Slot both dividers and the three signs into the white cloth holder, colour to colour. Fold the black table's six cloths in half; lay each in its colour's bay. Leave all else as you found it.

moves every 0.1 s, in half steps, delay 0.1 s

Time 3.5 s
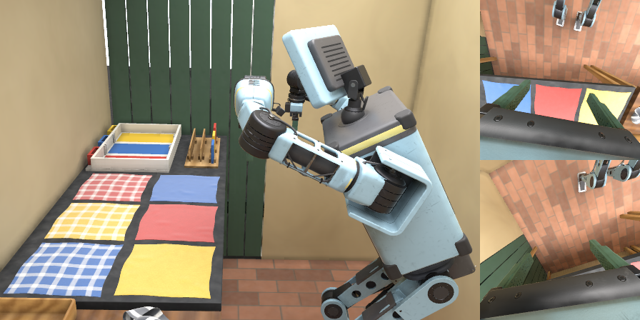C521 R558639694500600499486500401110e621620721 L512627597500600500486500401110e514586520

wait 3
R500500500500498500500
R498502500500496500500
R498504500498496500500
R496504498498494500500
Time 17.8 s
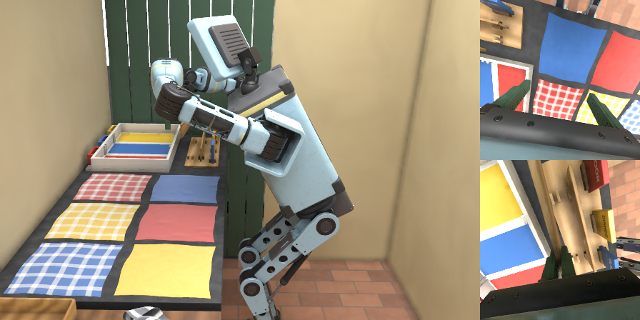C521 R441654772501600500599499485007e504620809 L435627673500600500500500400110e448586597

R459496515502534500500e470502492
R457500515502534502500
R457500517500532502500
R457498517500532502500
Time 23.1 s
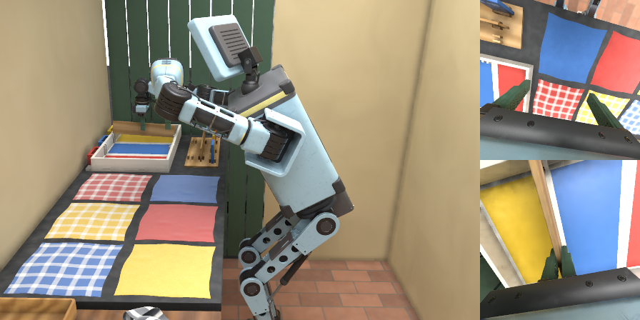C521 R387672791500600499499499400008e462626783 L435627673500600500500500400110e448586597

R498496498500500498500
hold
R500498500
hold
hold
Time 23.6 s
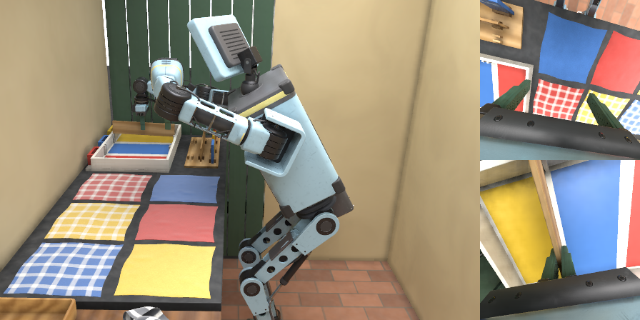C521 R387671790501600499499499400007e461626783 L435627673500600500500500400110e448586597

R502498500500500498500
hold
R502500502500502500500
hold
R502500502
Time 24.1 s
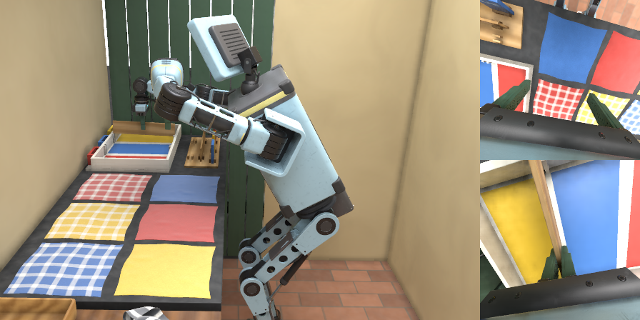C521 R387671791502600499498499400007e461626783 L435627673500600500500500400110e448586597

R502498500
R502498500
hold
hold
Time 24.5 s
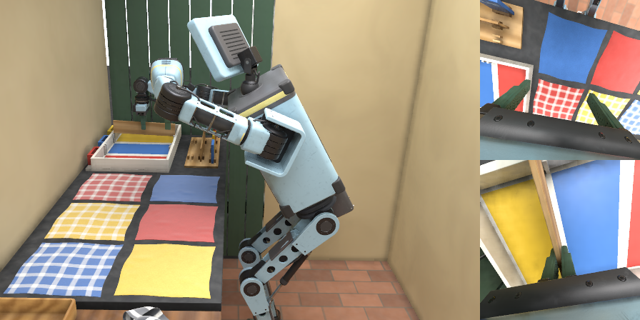C521 R387671791501600499498499400007e462626783 L435627673500600500500500400110e448586597

hold
R500504500498500498500
R500506500
R500506500500500498500
R500506500500500498500
R500506500500500496500
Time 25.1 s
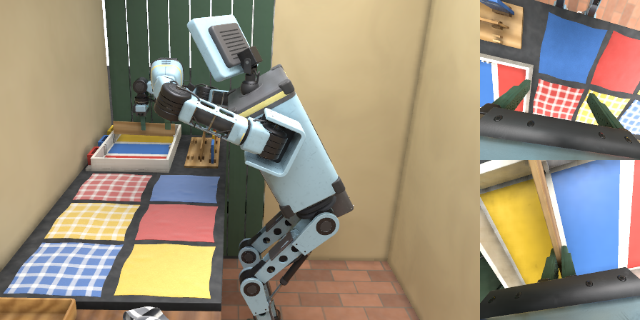C521 R387672791503600499498499400007e461626782 L435627673500600500500500400110e448586597

R500506500
R500506500
R500508502498500500500
R500510502
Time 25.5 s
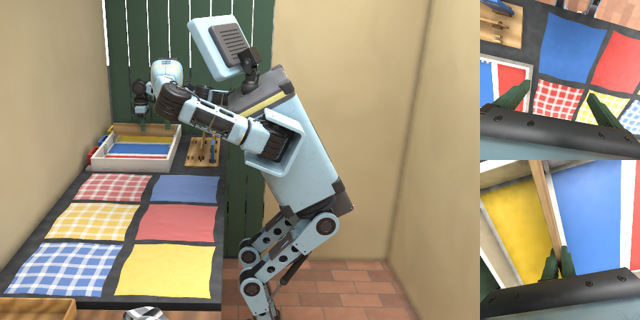C521 R387673791505600499498499400007e460626781 L435627673500600500500500400110e448586597

R500512500
R500510498
R500510498
R500510500
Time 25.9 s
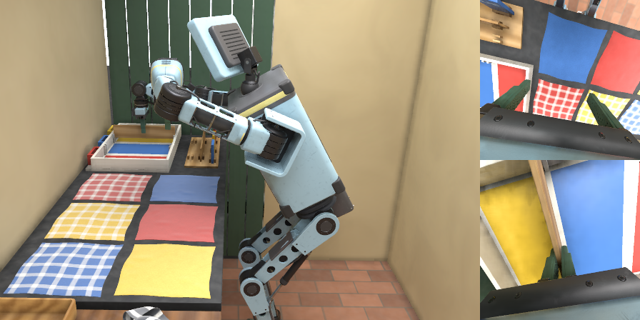C521 R387676791505600498498498400007e460627781 L435627673500600500500500400110e448586597

R500510500
R500510500
R500512500
R500512500
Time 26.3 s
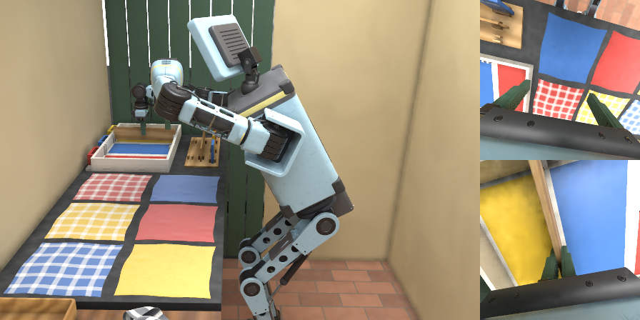C521 R387678791505600498498498400007e460628781 L435627673500600500500500400110e448586597

R500512500
R500510500
R500510500
R500510498
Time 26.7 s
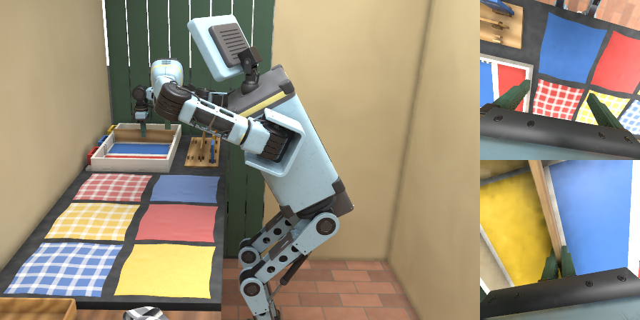C521 R387681791505600498498498400007e460629780 L435627673500600500500500400110e448586597

R500510498
hold
R500500500
hold
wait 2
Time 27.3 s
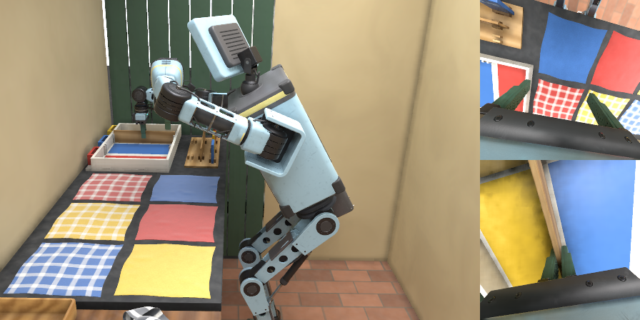C521 R387682791505600498498498400007e460630780 L435627673500600500500500400110e448586597

hold
hold
R500500500500500500526
hold
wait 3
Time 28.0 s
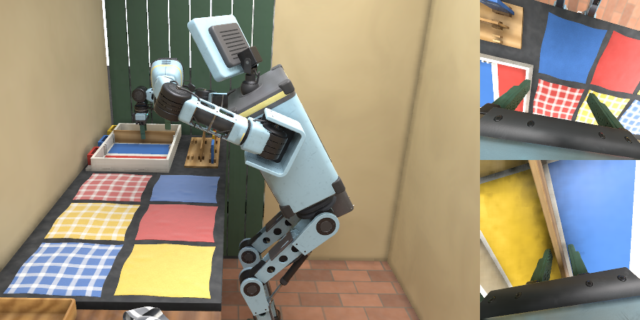C521 R387682791505600498498498400033e460630780 L435627673500600500500500400110e448586597

hold
R500490500
R500476500
R500460502
R500448502
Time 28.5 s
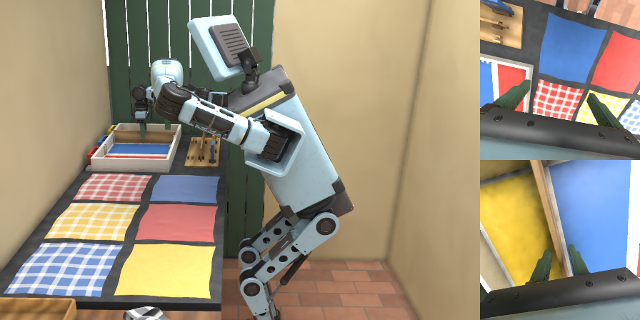C521 R387679791505600498498498400033e460629780 L435627673500600500500500400110e448586597

R502444502
R504444500
R512450497500496500500
R523458492500490500500
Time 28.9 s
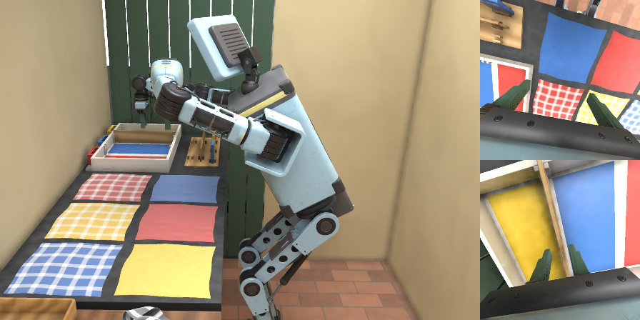C521 R388667791504600498499498400033e460624781 L435627673500600500500500400110e448586597

R533472490500480500500
R539484489500472498500
R545492485498466498500
R549496483498466500500
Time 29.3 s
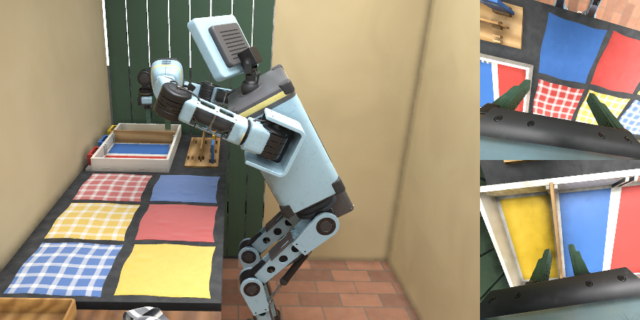C521 R395661788505600499516498401033e465624787 L435627673500600500500500400110e448586597

R551500484498466500500
R553500484498466500500e544500535
R553500484498466500500
R553500484498466500500
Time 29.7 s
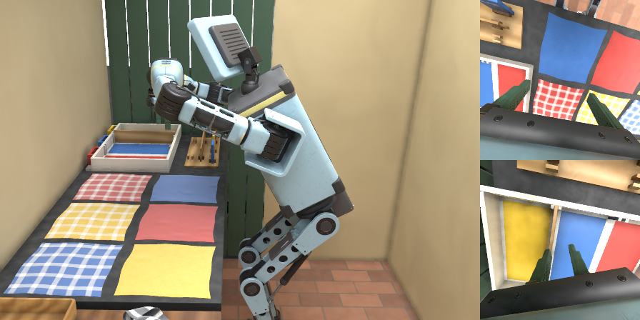C521 R406660785504600499540498409033e475625795 L435627673500600500500500400110e448586597

R553500484498466498500
R553500484498468498500
R551498484496468500500
R551498484496466500500
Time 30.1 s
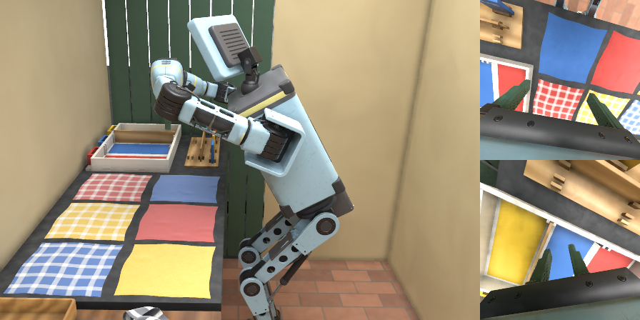C521 R418660781504600500562497422033e485625801 L435627673500600500500500400110e448586597

R553498484498466500500
R553500484498466500500
R551500484498466500500
R551498484498468500500
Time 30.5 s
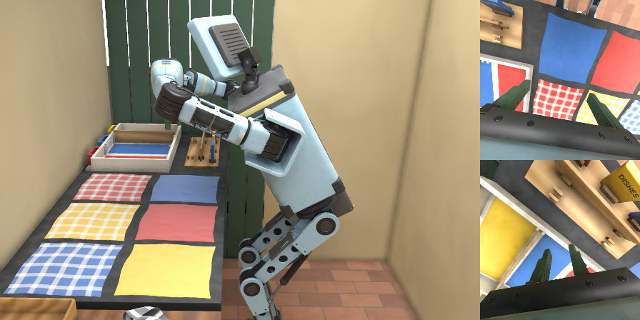C521 R429659778503600499580497441033e494624806 L435627673500600500500500400110e448586597

R551498484498468500500
R553498484498466500500
R553498484498466500500
R551498484498466500500
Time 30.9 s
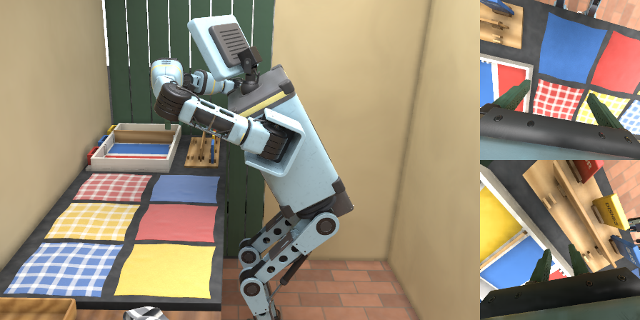C521 R440658774502600499593497463033e503622809 L435627673500600500500500400110e448586597

R551500484498466500500
R551500484498468500500
R547502487498470500500
R543506489498472500500
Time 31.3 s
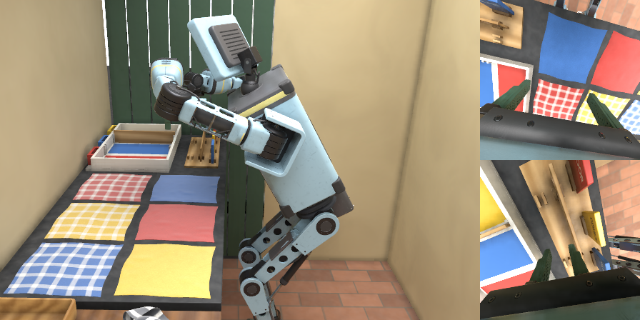C521 R451658770502600499599498487033e512618811 L435627673500600500500500400110e448586597

R537514491500482500500
R530522494
R522522498
R514516499
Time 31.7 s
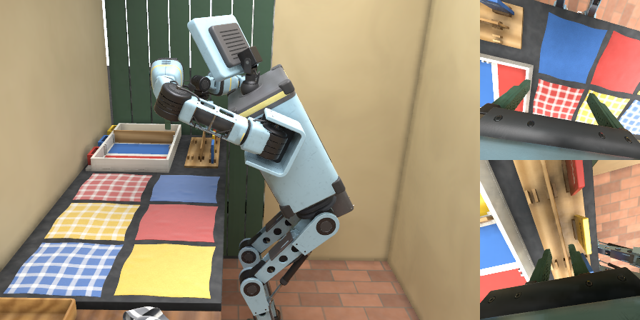C521 R459661769502600499600498498033e520615811 L435627673500600500500500400110e448586597

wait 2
R500500500
hold
R500502500
R500508502
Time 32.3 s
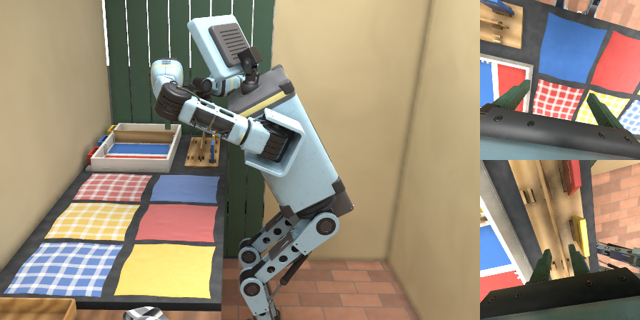C521 R460663769502600499600498498033e522614811 L435627673500600500500500400110e448586597

R500518502
R500530502
R500540502
R500544502
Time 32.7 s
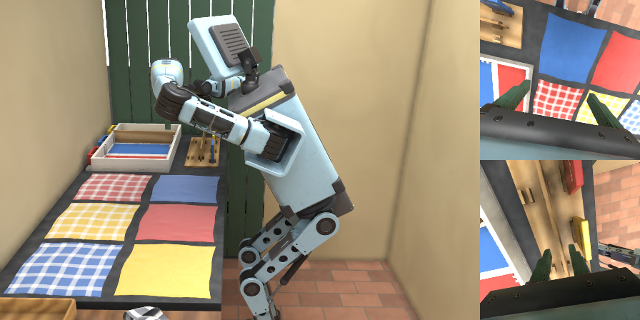C521 R460667769502600499600498498033e522614811 L435627673500600500500500400110e448586597

R500544502500500502500
R500540502
R500534502
R500524502
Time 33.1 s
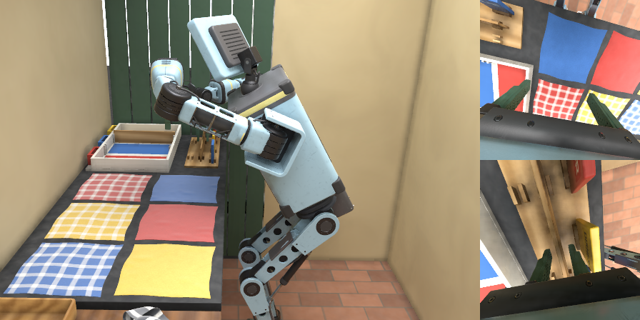C521 R460676770502600500600498498033e523615811 L435627673500600500500500400110e448586597

R500516502
hold
hold
hold
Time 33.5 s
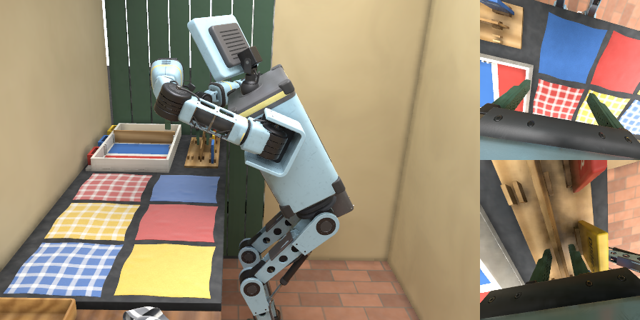C521 R460680770501600500600499498033e522615811 L435627673500600500500500400110e448586597

R500500500500500500467
hold
hold
hold
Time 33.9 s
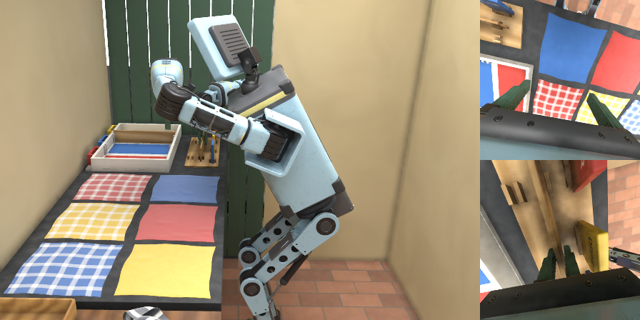C521 R460680770501600500600499498009e522615811 L435627673500600500500500400110e448586597

hold
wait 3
R500490500
R500476500
R500460502
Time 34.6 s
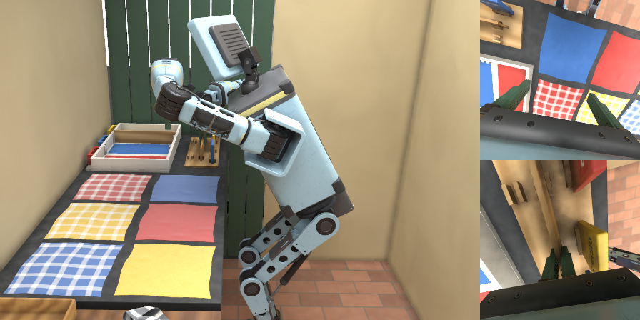C521 R460680770501600500600499498007e523615811 L435627673500600500500500400110e448586597

R500450502
R500444502
R498444502
R496444502
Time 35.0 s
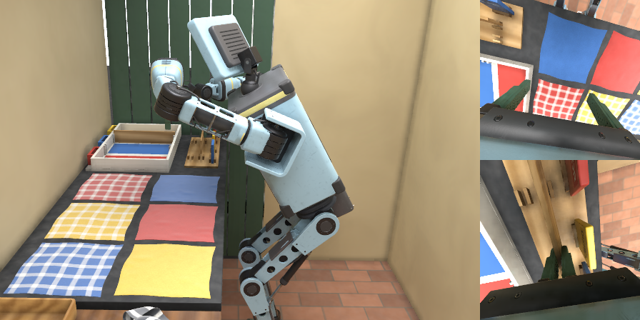C521 R460669770501600499600499498007e524613811 L435627673500600500500500400110e448586597

R492446499502500500500
R484452497502504500500
R476458494500510500500
R468470492500520500500
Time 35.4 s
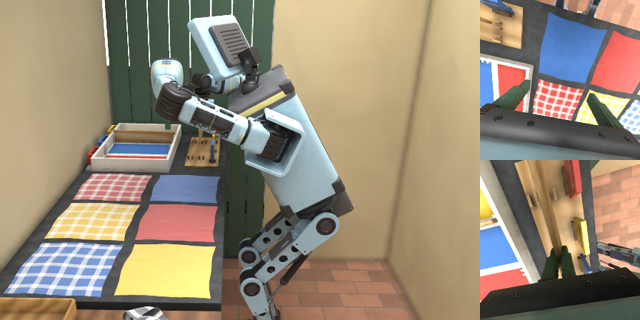C521 R458657770501600500600499497007e521614811 L435627673500600500500500400110e448586597

R463480489500528500500
R457490487500532500500e442518494
R453496485502534500500e441512490
R451498485502534500500e441514486
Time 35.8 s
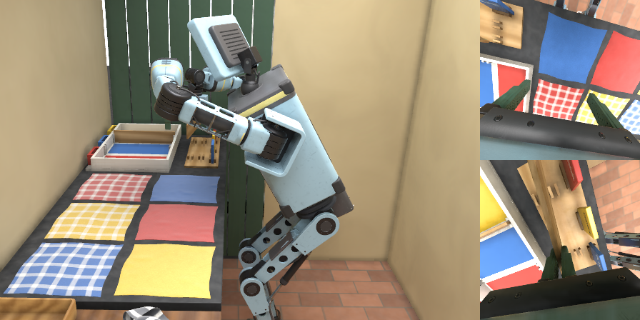C521 R450653768501600499597498478007e510619810 L435627673500600500500500400110e448586597

R449500484500532500500
R449502482500532502500
R449500482500534502500
R449500484500534500500
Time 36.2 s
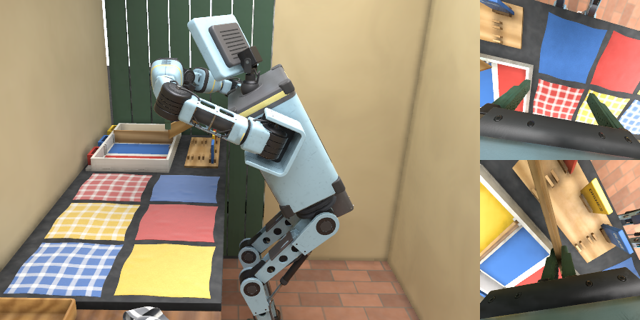C521 R439653764501600499589498454007e497622807 L435627673500600500500500400110e448586597

R447500484500532500500
R449500482500532502500e455500479
R449500484500534502500e461490481
R449500484500534500500e458492477
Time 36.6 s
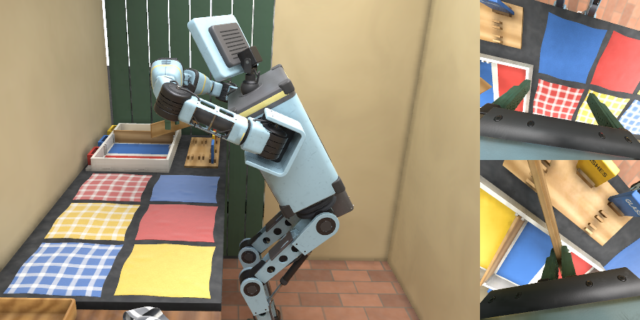C521 R428653761501600498574498433007e486624802 L435627673500600500500500400110e448586597

R449500484500532500500e458492475
R449500484502532502500e463488477
R449500484500534502500e464492475
R449500482500534502500e460492471
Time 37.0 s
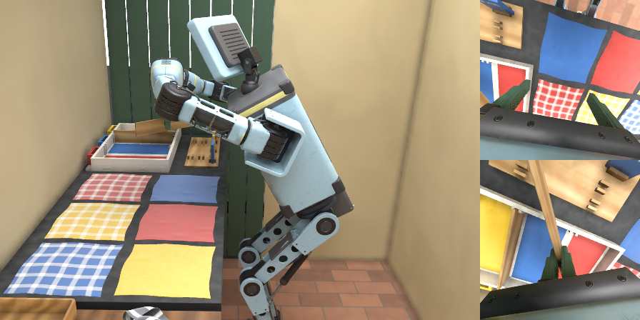C521 R416654757501600499554498416007e477622797 L435627673500600500500500400110e448586597

R447500482500532500500e464488471
R449500484500532500500e466484472
R449498484500534502500e466488470
R451500485500534502500e466494468
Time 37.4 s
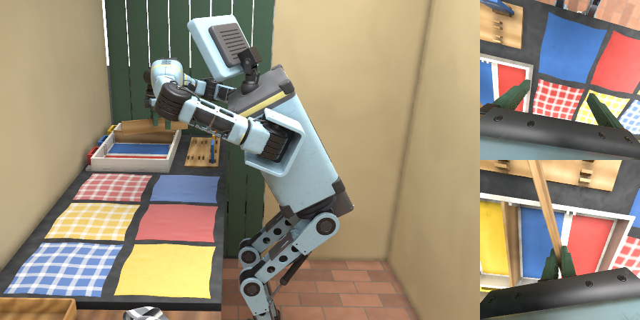C521 R405654754501600498531498405007e468619790 L435627673500600500500500400110e448586597

R451502485500532502500
R455508487500532502500
R461512489500530500500
R465524491500518500500
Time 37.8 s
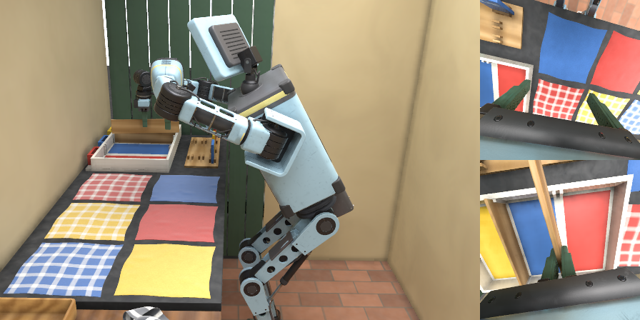C521 R395655751500600498506498400007e461619783 L435627673500600500500500400110e448586597

R468536492
R478542496
R486538499
R492528499
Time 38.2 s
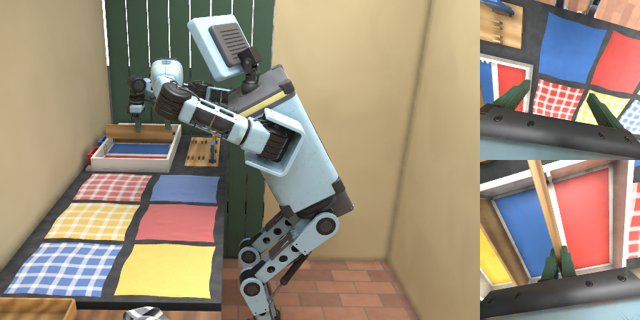C521 R388662749501600498498498400007e457621778 L435627673500600500500500400110e448586597

R494520500
hold
hold
hold
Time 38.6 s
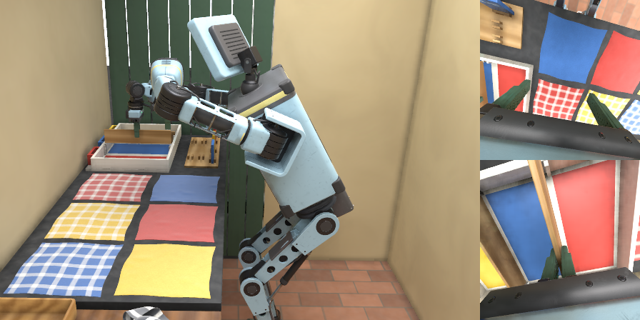C521 R387667749501600498498498400007e457623777 L435627673500600500500500400110e448586597

hold
R500502498
R498502498502502500500
R498504500
R498506500
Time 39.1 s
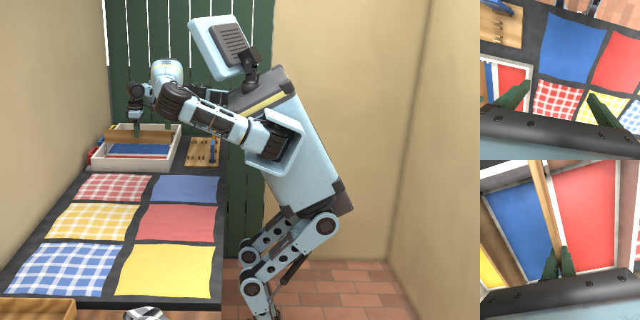C521 R386667749500600499497499400007e457623777 L435627673500600500500500400110e448586597

R498508500
R498506500
R500504500
R500502500502500500500
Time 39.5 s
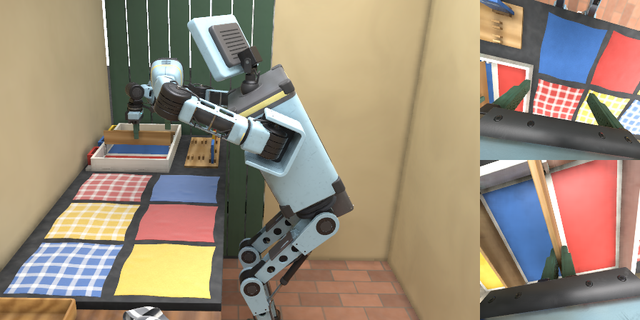C521 R386669749501600499497499400007e456624776 L435627673500600500500500400110e448586597

hold
hold
R500500500
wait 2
R500502500
R500504500
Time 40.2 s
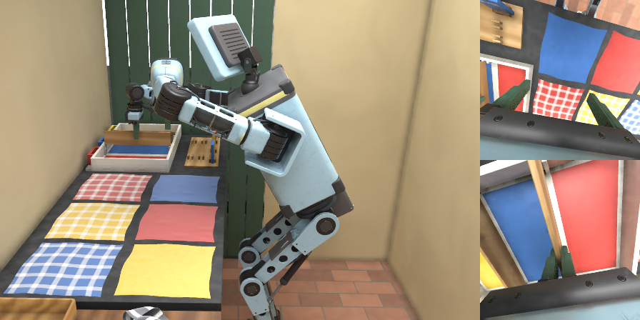C521 R386669749500600500497500400007e456624776 L435627673500600500500500400110e448586597

R500506500
R500506500498500500500
R502508500
R500508500
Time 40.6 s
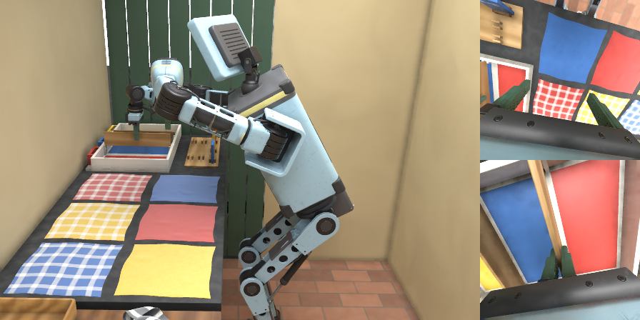C521 R386670749500600499497499400007e457625777 L435627673500600500500500400110e448586597

R500508500
R500510500
R500510500
R500510500
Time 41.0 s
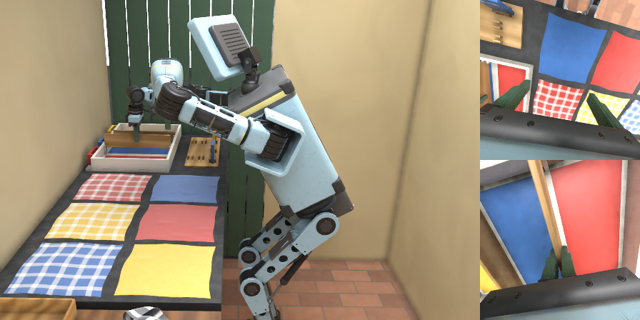C521 R386672749500600499497499400007e457626777 L435627673500600500500500400110e448586597

R500510500
R500512500
R500512500
R500510500e502498502
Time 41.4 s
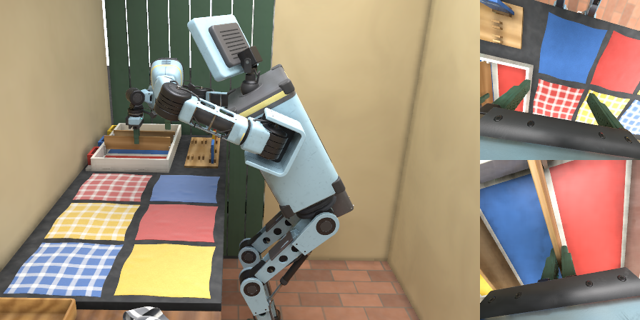C521 R386675749500600499497499400007e457627777 L435627673500600500500500400110e448586597

R500510498
R500508498
R500510498
R500510500
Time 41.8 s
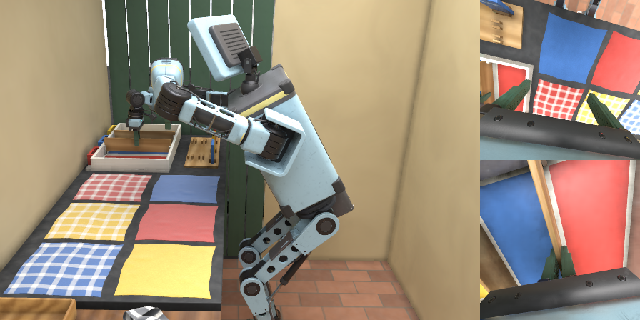C521 R386677749500600499498499400007e457627777 L435627673500600500500500400110e448586597

R500512500
R500512500
R500510500
R500510498
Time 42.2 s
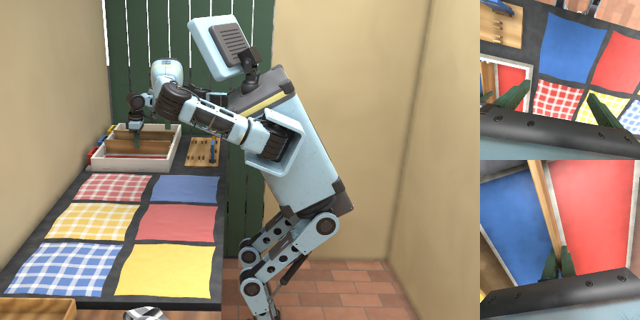C521 R386680749500600499497499400007e457628777 L435627673500600500500500400110e448586597

R500512498
R500510500
R500500500
hold
hold
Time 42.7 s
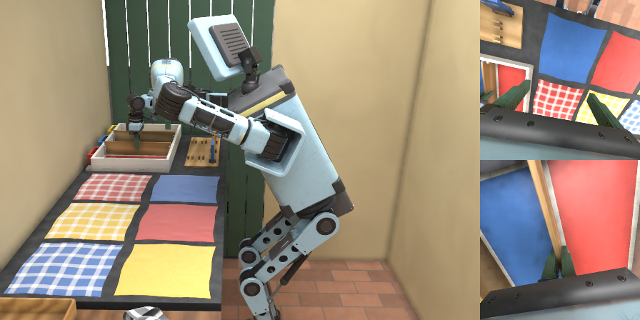C521 R386681749500600499498499400007e457629777 L435627673500600500500500400110e448586597

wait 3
R500500500500502500520
hold
R500500500500500500500
hold
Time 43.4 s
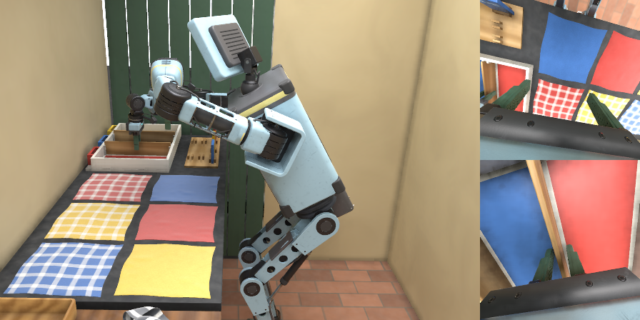C521 R386681749500600499497499400027e457629777 L435627673500600500500500400110e448586597

hold
hold
R500490500
R500478500
R500462500500500500503
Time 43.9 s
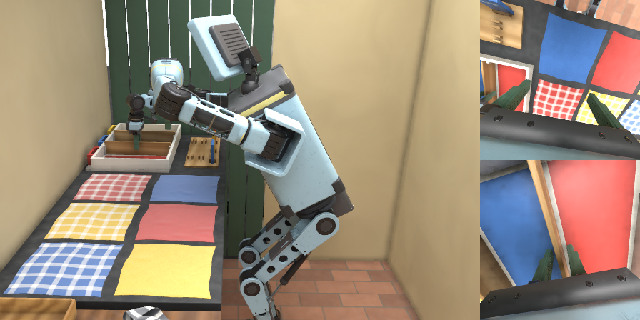C521 R386680749500600499497499400027e457629777 L435627673500600500500500400110e448586597

R500452502500500500504
R500446502
R504446504500500500503
R511448509500500502500
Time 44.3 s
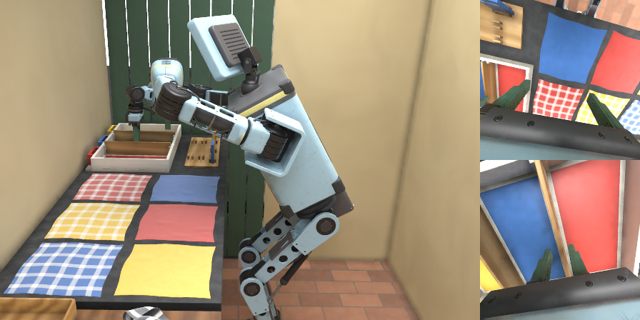C521 R386669749500600499498499400034e457625777 L435627673500600500500500400110e448586597

R523452516500500504508
R544466529501500508500
R563480539499500512506e567494573
R573490545499500514500
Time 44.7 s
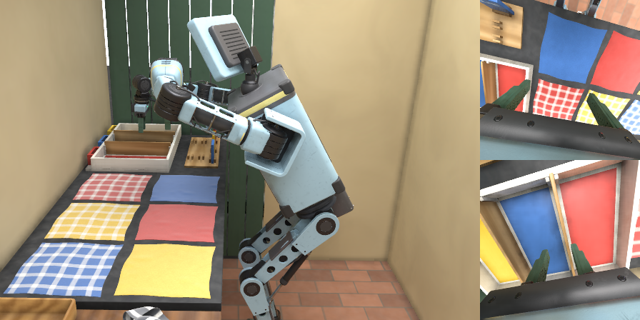C521 R393660754495600499498499400048e462622783 L435627672500600500500500400110e448586597

R575494545499500514507
R575498543499500512500
R577500545499500512507
R575498545497500514500
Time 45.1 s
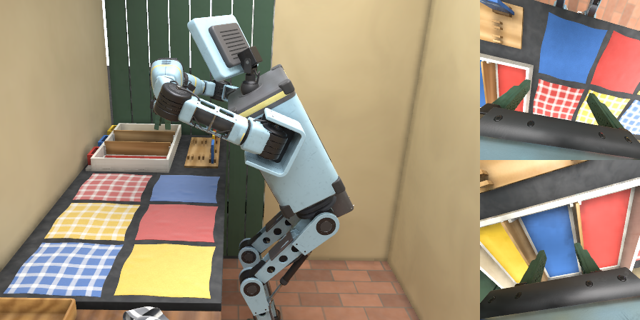C521 R410658764484599500497499400062e480622799 L435627673500600500500500400110e448586597

R575496545497500514506
R575496545499500512500
R575496543499500512507
R575496543499500512500
